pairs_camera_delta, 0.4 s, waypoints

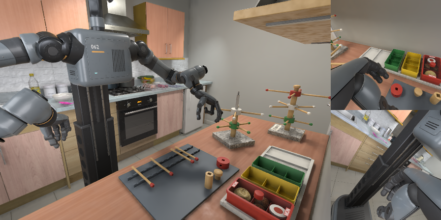R -386 110 602, -3 88 47, -17 -47 87, 22, tips 17 27 123, 25 66 125, 6 66 124, -13 40 66. L 194 36 758, -13 97 -21, -99 -13 2, 66, tips 17 -5 124, 27 -88 125, 6 -88 124, -13 -40 67. Base. Camera 474, 0 -95 -30

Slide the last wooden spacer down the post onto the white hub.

R: position x=+0 y=+0 z=+0 rotation rx=+0.1 ry=+0.0 rz=+0.0 grip=+1 thumb thumb_x=+0 thumb_y=+0 thumb_z=+0 index index_x=+0 index_y=+1 index_z=+0 middle middle_x=+0 middle_y=-1 middle_z=+0 ring ring_x=+0 ring_y=+0 ring_z=+0 | L: position x=-19 y=+117 z=-113 rotation rx=-1.2 ry=+13.8 rz=+0.3 grip=+1 thumb thumb_x=+0 thumb_y=+1 thumb_z=-1 index index_x=+0 index_y=+0 index_z=+0 ring ring_x=+0 ring_y=+0 ring_z=+0 | base forward=+0 left=+0 turn_left=+0.0
